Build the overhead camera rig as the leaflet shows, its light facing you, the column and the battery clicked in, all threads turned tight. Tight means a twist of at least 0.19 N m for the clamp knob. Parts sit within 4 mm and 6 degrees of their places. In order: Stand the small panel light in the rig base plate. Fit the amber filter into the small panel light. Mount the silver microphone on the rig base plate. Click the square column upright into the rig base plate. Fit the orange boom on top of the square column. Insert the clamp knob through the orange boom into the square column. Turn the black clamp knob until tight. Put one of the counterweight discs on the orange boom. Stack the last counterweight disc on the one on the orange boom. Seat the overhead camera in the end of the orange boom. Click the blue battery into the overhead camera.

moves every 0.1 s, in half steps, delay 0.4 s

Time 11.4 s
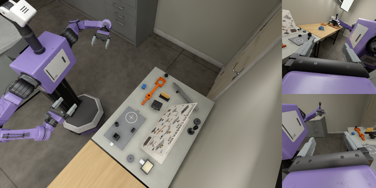C561 R400715355544507590590495457094e293726312 L434710467481507402402492518094e369731550

hold
R500498500
R504494496502504498500
R511484489506508497500e498496500
R520472482511514493500e494490499
R527462472513520491500e494486499
R536452461517528488500e492484501
R543444448519536486500e492480501
R549438432521542486500e488478501
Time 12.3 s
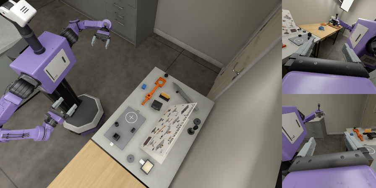C561 R401713354546504588589495454094e293726312 L434710467481507402402492518094e369731550

R552438417521548488500e488476501
R554438401521556490500e486476503
R553444385521562492500e484472502
R549454370520568496500e490466501
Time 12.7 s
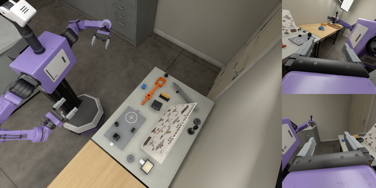C561 R408704346562491578578494437094e292722312 L434710467481507402402492518094e369731550

R544468360518572504500e490464501
R536484355515574511500e494462499
R526502352512574519500e492466499
R514522357513572529500e496464500
